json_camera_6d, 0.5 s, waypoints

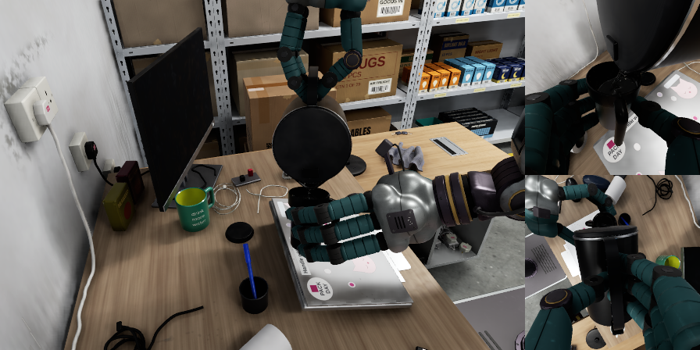R 103 -173 717, -9 94 34, -97 -16 18, 0, tips 0 -10 229, 37 7 234, 0 11 234, -37 2 231. L 98 95 711, -83 22 51, 46 -24 85, 57, tips 0 45 231, 37 -40 234, 0 -41 234, -37 -38 234. Camera 682, -4 -83 -55
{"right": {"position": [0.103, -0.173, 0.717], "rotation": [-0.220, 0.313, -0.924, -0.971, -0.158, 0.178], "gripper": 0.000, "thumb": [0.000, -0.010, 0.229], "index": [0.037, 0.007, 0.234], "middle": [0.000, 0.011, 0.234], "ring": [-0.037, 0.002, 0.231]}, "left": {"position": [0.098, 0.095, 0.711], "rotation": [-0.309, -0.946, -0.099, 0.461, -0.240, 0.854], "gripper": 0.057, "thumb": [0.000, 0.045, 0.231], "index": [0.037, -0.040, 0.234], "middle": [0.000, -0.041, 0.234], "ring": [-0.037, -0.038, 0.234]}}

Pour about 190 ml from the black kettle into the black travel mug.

{"right": {"position": [0.106, -0.182, 0.742], "rotation": [-0.218, 0.188, -0.958, -0.970, -0.150, 0.192], "gripper": 0.000, "thumb": [0.000, 0.018, 0.213], "index": [0.037, -0.005, 0.228], "middle": [0.000, -0.009, 0.226], "ring": [-0.037, -0.015, 0.221]}, "left": {"position": [0.098, 0.094, 0.710], "rotation": [-0.309, -0.946, -0.101, 0.459, -0.241, 0.855], "gripper": 0.043, "thumb": [0.000, 0.007, 0.217], "index": [0.037, -0.023, 0.229], "middle": [0.000, -0.020, 0.228], "ring": [-0.037, -0.019, 0.228]}}
